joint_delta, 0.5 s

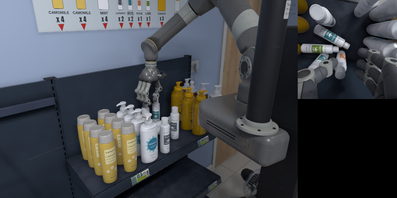R joints 20 47 44 98 -50 60 -89, 611 131 223, -4 7 -100, -33 94 7, 45, tips 0 -35 176, 30 33 178, 0 33 178, -30 33 178. Torso joints 892. Base. Camera -368 568 601, 86 -38 -33, -41 -91 -3

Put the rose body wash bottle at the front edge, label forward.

R465551475386485550453499t500499500i500500500m500500500r500500500 B500500500
